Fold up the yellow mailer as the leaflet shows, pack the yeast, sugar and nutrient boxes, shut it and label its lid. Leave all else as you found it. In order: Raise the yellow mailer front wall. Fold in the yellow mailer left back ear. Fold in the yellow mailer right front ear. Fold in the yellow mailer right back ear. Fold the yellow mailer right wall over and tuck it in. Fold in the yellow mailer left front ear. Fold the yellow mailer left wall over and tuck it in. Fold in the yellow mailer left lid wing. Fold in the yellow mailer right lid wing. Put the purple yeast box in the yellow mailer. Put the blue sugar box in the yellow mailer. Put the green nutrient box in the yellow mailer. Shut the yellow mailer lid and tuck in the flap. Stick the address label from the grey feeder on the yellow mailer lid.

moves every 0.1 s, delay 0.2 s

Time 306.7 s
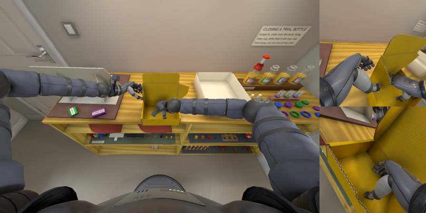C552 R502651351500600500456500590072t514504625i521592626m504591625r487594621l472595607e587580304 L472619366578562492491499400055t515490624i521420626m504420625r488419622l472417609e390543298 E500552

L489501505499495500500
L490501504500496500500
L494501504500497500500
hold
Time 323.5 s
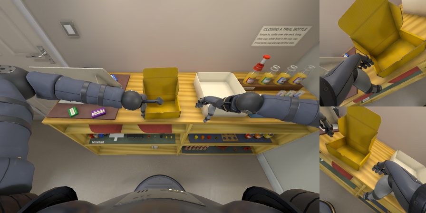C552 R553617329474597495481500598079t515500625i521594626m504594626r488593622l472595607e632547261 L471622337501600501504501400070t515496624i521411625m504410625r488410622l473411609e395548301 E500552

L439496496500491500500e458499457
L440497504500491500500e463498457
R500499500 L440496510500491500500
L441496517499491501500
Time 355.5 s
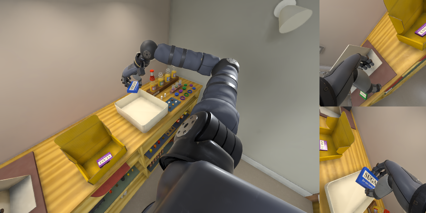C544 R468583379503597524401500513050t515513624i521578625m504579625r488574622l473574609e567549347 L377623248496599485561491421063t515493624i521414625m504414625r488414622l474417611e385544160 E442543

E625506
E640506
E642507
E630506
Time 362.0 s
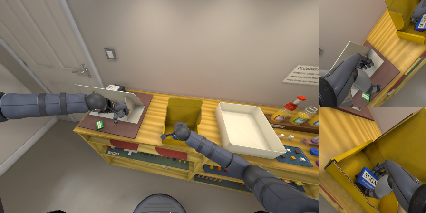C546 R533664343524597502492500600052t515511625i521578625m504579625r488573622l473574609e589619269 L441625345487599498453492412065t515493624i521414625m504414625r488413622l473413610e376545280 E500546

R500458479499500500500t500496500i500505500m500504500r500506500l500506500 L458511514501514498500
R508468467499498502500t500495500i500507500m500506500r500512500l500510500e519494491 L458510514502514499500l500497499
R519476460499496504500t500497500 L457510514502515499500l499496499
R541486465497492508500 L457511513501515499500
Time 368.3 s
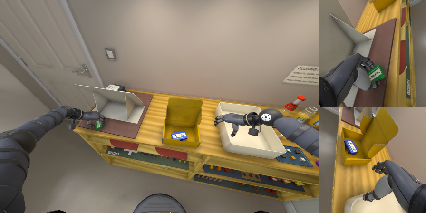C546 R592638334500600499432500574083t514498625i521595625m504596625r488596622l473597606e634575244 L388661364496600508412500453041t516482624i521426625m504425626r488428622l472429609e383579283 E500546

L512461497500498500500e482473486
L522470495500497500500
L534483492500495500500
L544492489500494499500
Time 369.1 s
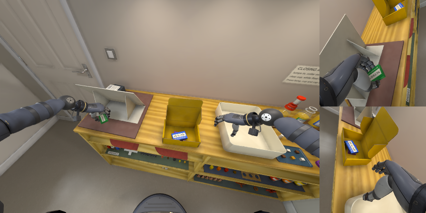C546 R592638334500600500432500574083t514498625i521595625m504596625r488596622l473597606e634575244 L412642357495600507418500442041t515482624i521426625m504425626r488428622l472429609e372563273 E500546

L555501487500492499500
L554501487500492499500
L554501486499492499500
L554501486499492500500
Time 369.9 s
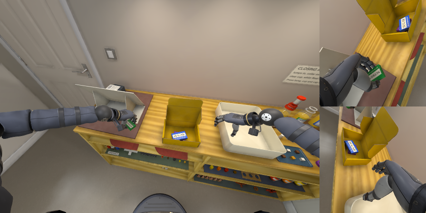C546 R592638334500600500432500574083t514498625i521595625m504596625r488596622l473597606e634574244 L459643345493600506434500425041t515482624i521426625m504425626r488428622l472429609e382564287 E500546

L554501486500492499500e533518525
L554500487500492499500
L553501487500492500500
L553501486500492500500
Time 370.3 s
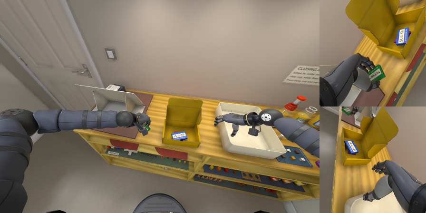C546 R592638334500600500432500574083t514498625i521595625m504596625r488596622l473597606e634575244 L481643340493600505443500418041t515482624i521426625m504425626r488428622l472429609e396571298 E500546

L554501486500492500500e551516521
L554501486501492500500e554514518
L554501486501492500500e556514514
L553501486500492500500e557514509
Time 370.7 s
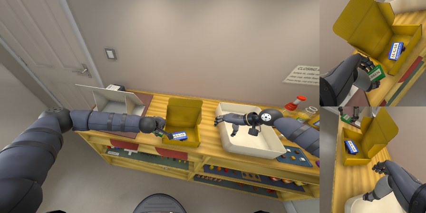C546 R592638334500600500432500574083t514498625i521595625m504596625r488596622l473597606e634575244 L502644335493600504452500412041t515482624i521426625m504425626r488428622l472429609e411577304 E500546

L551501489500493500500t499489498i499506499m501504498r500501500e557512505
L548502492500493500500e554510501
L539505503500494500500
L528509515
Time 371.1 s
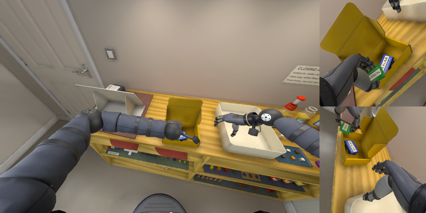C546 R592638334500600500432500574083t514498625i521595625m504596625r488596622l473597606e634575244 L526645329492600503464500407041t515482624i520426625m504425625r488428622l472429609e440584309 E500546

L515513528500499500500
L507514534e511512494
L501510524e504513494
hold
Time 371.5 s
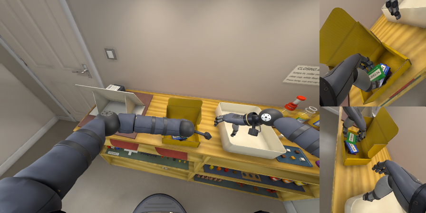C546 R592638334500600500432500574083t514498625i521595625m504596625r488596622l473597606e634575244 L535650339491600502467499406041t515482624i520426625m505425625r488428622l472429609e451587307 E500546

hold
hold
hold
hold
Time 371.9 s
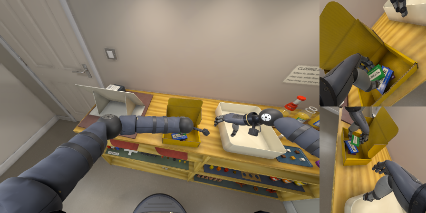C546 R592638334500600500432500574083t514498625i521595625m504596625r488596622l473597606e634575244 L535651341491600503467500406041t515482624i520426625m505425625r488428622l472429609e451589306 E500546

L500513502e502514493
L501524503e504522488
L501526503500499500500
L500521503e504515491
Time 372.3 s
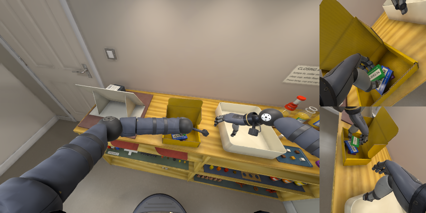C546 R592638334500600500432500574083t514498625i521595625m504596625r488596622l473597606e634575244 L535656342491600502467499406041t515482624i520426625m505425625r488428622l472429609e451594304 E500546

L500517501e502514491
L500513499t501489499r500502500e501513491
hold
L499503499
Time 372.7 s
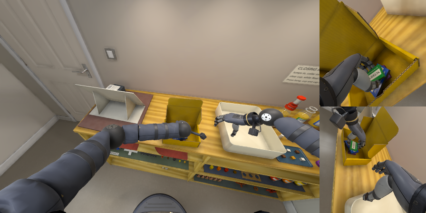C546 R592638334500600500432500574083t514498625i521595625m504596625r488596622l473597606e634575244 L535663342491600502467500405041t515482624i520426625m505425625r488428622l472429609e453598301 E500546

L499503500500500500500
hold
L500500500500500500500
R500500500
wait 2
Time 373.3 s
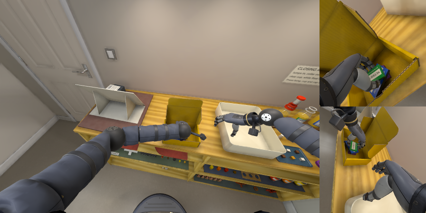C546 R592638334500600500432500574083t514498625i521595625m504596625r488596622l473597606e634575244 L535663343491600504467501406041t515482625i520426625m505426625r487428622l472429609e453600300 E500546

L500500500
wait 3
R499500503500498500500 Lm500503500
R497503520500493500500 Lt500495500i500503500m500502500r500501500
R494506539500488500500 L500497500t500501500i500499500m500500499r500499500
R492509548500485500500 L499482500t500502500i500498500m500499500r500498500l500498500
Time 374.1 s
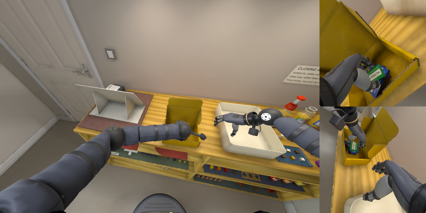C546 R592638337500600500429500571083t515498625i521595625m504596625r488596622l473597606e632578248 L535663343491600504467501406042t515482625i520426625m504425625r487428622l472429609e453600300 E500546

R491508550500484499500 L498466498t500503500i500497500m500497500r500497500l500496500
R491507548501484499500 L497460484t500503500i500496500m500496500r500496500l500495500
R491506544501485500500 L496462470t500501500i500499500m500498500r500496500l500496500e489491506
R495503527500491500500 L496460471502498497500t500502500i500497500m500498500r500494500l501493500e488492506
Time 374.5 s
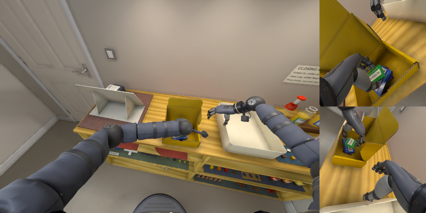C546 R588642357500600500415500552083t515498625i521595625m504596625r488596622l473597606e618591269 L535651340492600504467501406048t515485625i520423626m504422625r487425622l472425609e450597301 E500546

L496455482506497494500m500498500r500495500e489491506
R502501500 L497447499510495491500l500495500e489487508
L500440513512494489500i501499500e492483509
L500438520512493488500e494482509
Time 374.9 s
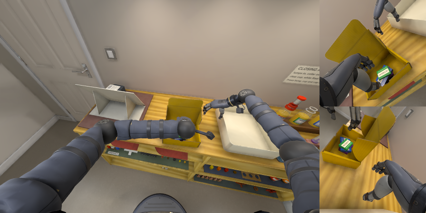C546 R587643365500600499411500545083t515498625i521595625m504596625r488596622l473597606e611591279 L534632333500599512472511405052t515487625i520420626m504420625r487420622l473418609e445592305 E500546

R500500500 L499439523513493489500e496481509
L500446528514494491500e499481508
L503455533515495494500e503482507
L505467541516495498500e507483506
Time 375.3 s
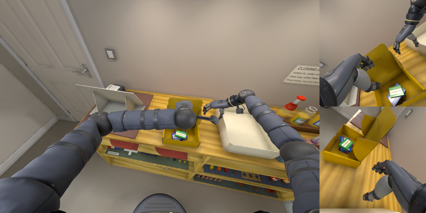C546 R587643365500600499411500545083t515498625i521595625m504596625r488596622l473597606e612591279 L534609342512595529483531406053t515487625i521420626m504420625r487419622l472418609e444586308 E500546

L507477548516496501500e511485505
L508484553517496503500e515486504
L507489552517496504500e517483504
L505493533511498503500e511486503
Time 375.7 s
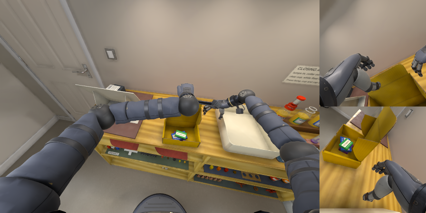C546 R587643365500600500411500546083t515498625i521595625m504596625r488596622l473597606e612591279 L537595364511584553490554416053t515487625i521420626m504420625r487419622l472417609e448578311 E500546

Le503494501
L500500500501500500500
hold
L499501500
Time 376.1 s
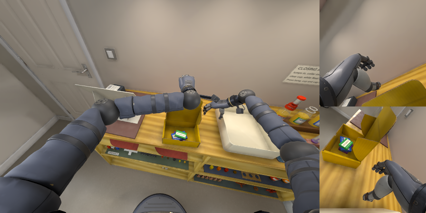C546 R587643365500600500411500546083t515498625i521595625m504596625r488596622l473597606e611591279 L538593373507579561490561422053t515487625i521420626m504420625r487419622l472417609e451574311 E500546

hold
L500504503
L501508508501500500500
L501512512502500500500
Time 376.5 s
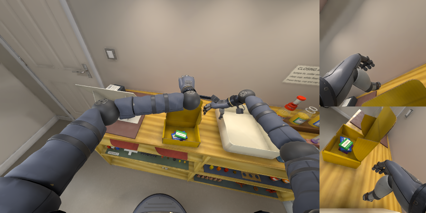C546 R587643365500600499411500546083t515498625i521595625m504596625r488596622l473597606e611591279 L538593373507579561490562422053t515487625i521420626m504420625r487419622l472417609e451574311 E500546

L501513513503500500500
L501511506503500499500
L500506493503500499500
L498502481503500499500e493503500
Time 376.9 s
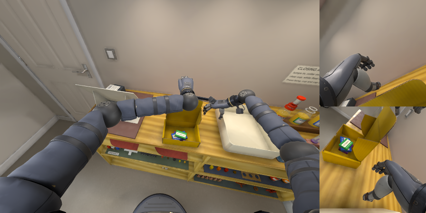C546 R587643365500600499411500546083t515498625i521595625m504596625r488596622l473597606e612591279 L538598378507577564490564424053t515487625i521420626m504420625r487419622l472417609e452576311 E500546

L496501474502500500500
R498499500 L495503470501500500500
R496500501 L495505467t500500499
R492503502500498500500 L495508464499500500500e494509497
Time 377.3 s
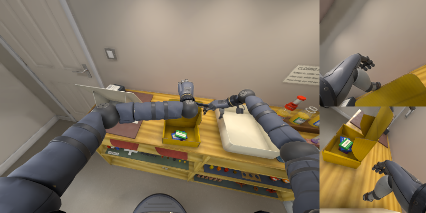C546 R587643365500600500411500546083t515498625i521595625m504596625r488596622l473597606e612591279 L537599368508574566491567426052t515486625i521420626m504420625r487419622l472417609e449579310 E500546

R486505502500497500500 L495512463498500501500e496509497
R478507504500496500500 L496518463495500501500t499502500e498511496
R471509505501495500500 L496524465491500501500t499503500
R464511507501493500500 L496529469487500502500t499504500
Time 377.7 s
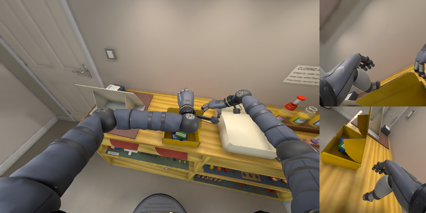C546 R581645366500600499409500542083t515498625i521595625m504596625r488596622l473597606e609592281 L535604352508576564490564424050t515484624i521420626m504420625r487419622l472417609e447583309 E500546

R457513508500492500500 L496533474483500503500
R451514510500491500500 L497536479480500503500t500503500e500514493
R447516511500490500500 L498538484478500503500e500513493
R448518510500491499500 L498538486477500503500t500502501e501513493
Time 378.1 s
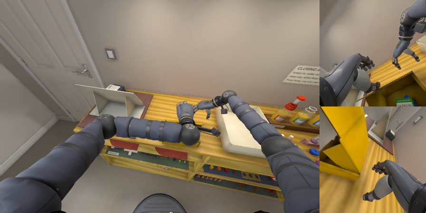C546 R564650369500600500405500532083t515498625i521595625m504596625r488596622l473597606e599595288 L534618340505589544489545411053t514487624i521420626m504420625r487419622l472417609e447590306 E500546

R451518507500492499500 L498537486478500503500e501514493
R459520502500494500500 L498535487481500502500e501513493
R469522496501496501500 L499532489485500501500
R480521491 L499529490490500501500t500502500i500499500m500499500r500499500l500499500
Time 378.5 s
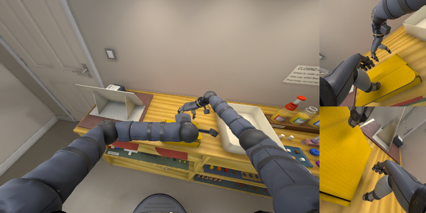C546 R545657372500600499402501521083t515498625i521595625m504596625r488596622l473597606e587596294 L533632334502598517488517402053t515487625i521420626m504420625r487419622l472417609e448595303 E500546

R489515488500500500500 L500525492494500501500
R495507489 L500523493497500501500
L499522494
L499520494501500500500
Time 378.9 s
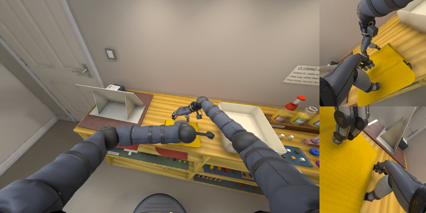C546 R537665369500600500402500519083t515498625i521595625m504596625r488596622l473597606e582601294 L532644329500600503487503401054t515488625i521419626m504419625r487419622l472417609e448600300 E500546

R500500500 L499518495504500499500
L499515496509500499500t500500499m500501500e497506495
R500500500 L499512496513500498500e497506495
L499508496517500498500t500497500i500502500r500501500l500501500e498507494
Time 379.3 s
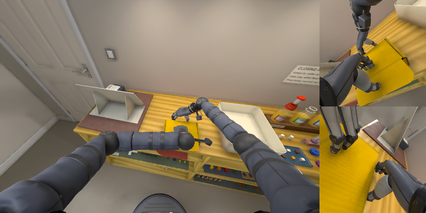C546 R537665368500600500402500519083t515498625i521595625m504596625r488596622l473597606e583602293 L532653327501600509487509401055t515488625i521419626m504419625r487418622l472417609e447604297 E500546

L499508497518500498500t501491500i500505500m500502500e500509493
L499507499515500498500t501485499i499507499m500503499e501507495
Lt501499500i500499500m499500500
Lm500499500
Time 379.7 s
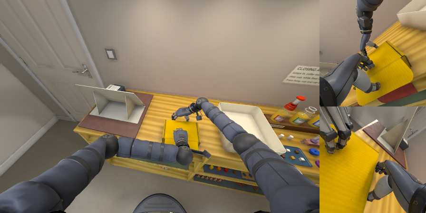C546 R537665368500600500402500519083t514498625i521595625m504596625r488596622l473597606e583602293 L532655327504596529488530405050t514486624i521422626m504420625r487419622l472417609e447607296 E500546

Rt502499500 Lt501504501m500498501
Lt501503501
L499503501505499500500
L499505501512499499500
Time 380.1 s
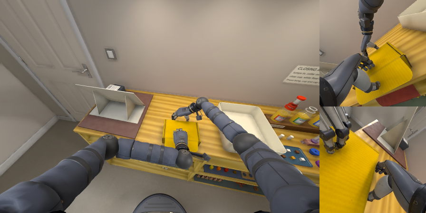C546 R537665368500600500402500519083t515498625i521596625m504596625r488596622l473597606e583601293 L532655326504594533488533406052t515487624i521420626m504420625r487419622l472418609e447607295 E500546

L499503499t500491500i500509500m500509500r500509500l500509500
Rt499500500 L499499494497500501500t500488500i500512500m500512500r500512500l500513500
L499492494487500502500t500488500i500513500m500512500r500512500l500512500
L499483497485500502500t500489500i500506500m500506500r500506500l500505500
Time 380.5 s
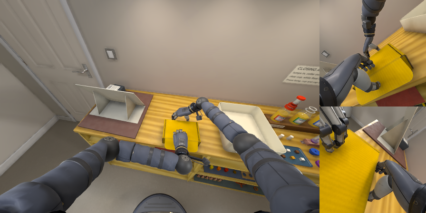C546 R537665368500600500402500519083t515498625i521596625m504596625r488596622l473597606e583602293 L532655325505592539488539409040t515482625i521427626m504427626r487426622l472425609e447609294 E500546

L499474502487500502500t500496500i500504500m500505500r500505500l500504500e499486511
Rt501500500 L500467506490500501500m500501500r500503500e501482514
L502463512492500501500t501493498i500506499m500503499
L502462516493500501500t500497500i500501500m500501500
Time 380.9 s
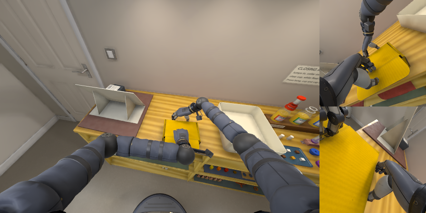C546 R537665368500600500402500519083t514498625i521596625m504596625r488596622l473597606e583602293 L532647324502598522488522403025t515473625i521434626m504434626r487434622l472432609e446606296 E500546

L502461518493500500500t500498500
L502462518494500500500
L501467505495500497500t500501500e501485509
L498476481496501493500
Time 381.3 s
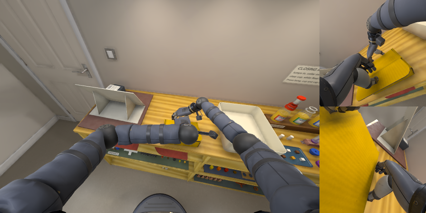C546 R537665368500600500402500519083t515498625i521596625m504596625r488596622l473597606e582601293 L532629331502599510488510401020t515470624i521436626m504435626r487435622l472433609e448596302 E500546

L495485461496501489500
L494490451496501488500
L496499456495500490500
L500511469494500495500e496514490
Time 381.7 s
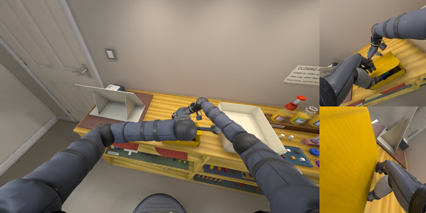C546 R537665368500600500402500519083t515498625i521596625m504596625r488596622l473597606e583601293 L532622318516599504487506401021t515471624i521436626m504435626r487435622l472433609e444599301 E500546

L503520481492500499500
L504523487492500500500
L503519491493500500500
L501510495
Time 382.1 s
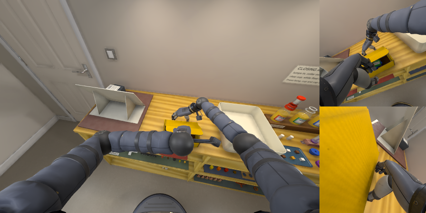C546 R537665368500600500402500519083t515498625i521596625m504596625r488596622l473597606e582602293 L532628307520598494488497401021t515471624i521436626m504435626r487435622l472433609e443605296 E500546

L500502499
hold
hold
hold
L501498505498500501500
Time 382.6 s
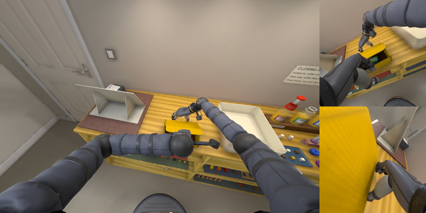C546 R537665368500600500402500519083t515498625i521596625m504596625r488596622l473597606e582602293 L533631306520598491488494401021t515471624i521436626m504435626r487435622l472433609e443607295 E500546

L503497510496500501500
L503499511496499500500
L502502509498499500500
L501505504501500500500
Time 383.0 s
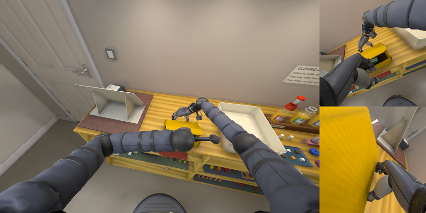C546 R537665368500600500402500519083t515498625i521596625m504596625r488596622l473597606e583602293 L533630309519597488488490401021t515471624i521436626m504435626r487435622l472433609e444606296 E500546

L500509502503500500500
L500513501504500500500m500496501
L500514502505500500500m500494501
L500516503505500499500e494503498
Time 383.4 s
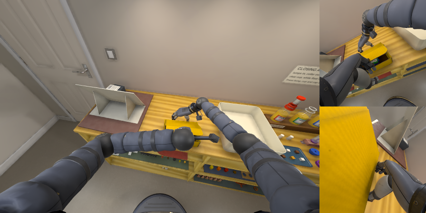C546 R538665368500600500402500519083t513498624i521596625m504596625r488596622l473597606e583601293 L534633310520598491488493401018t515471624i521436626m504440624r487435622l472433609e444607296 E500546

Rt503500500i501501500 L500517504505500499500m499491502
Rt504500500 L500518505506500499500m499490502
Rt505499500 L500519505506500500500m499489503
L499520506506500500500m499489502
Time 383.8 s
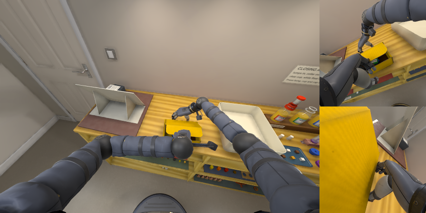C546 R538665368500600500402500519083t513498624i520596625m504596625r488596622l473597606e582601293 L534639311521598500489502401018t515471624i521436626m504439624r487435622l472433609e442608294 E500546

Rt505499500i501500500 L499519507506500499500m500491502
L499517508505500499500
Rt505499500 L500516510505500499500
L501513512504500499500m500497501
